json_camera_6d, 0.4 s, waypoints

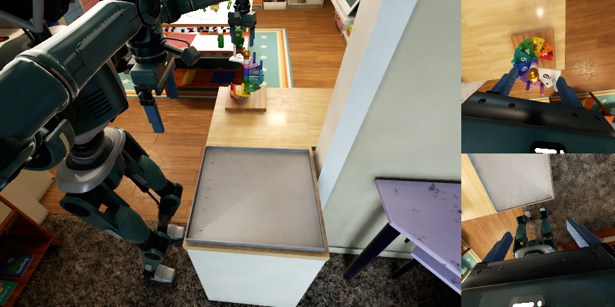R -142 -98 550, 4 68 74, -10 74 -67, 110. L 52 -494 1100, 4 68 73, -88 -32 34, 79. Base. Camera 801, -4 -68 -74
{"right": {"position": [-0.142, -0.098, 0.550], "rotation": [0.994, 0.044, -0.098, -0.099, 0.735, -0.670], "gripper": 0.110}, "left": {"position": [0.052, -0.494, 1.100], "rotation": [-0.465, 0.665, -0.584, -0.884, -0.316, 0.344], "gripper": 0.079}, "base": [0.000, 0.000, 0.000]}

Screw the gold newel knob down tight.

{"right": {"position": [-0.142, -0.098, 0.550], "rotation": [0.994, 0.044, -0.098, -0.099, 0.735, -0.670], "gripper": 0.110}, "left": {"position": [0.001, -0.468, 1.051], "rotation": [-0.462, 0.664, -0.587, -0.886, -0.319, 0.336], "gripper": 0.110}, "base": [0.000, 0.000, 0.000]}
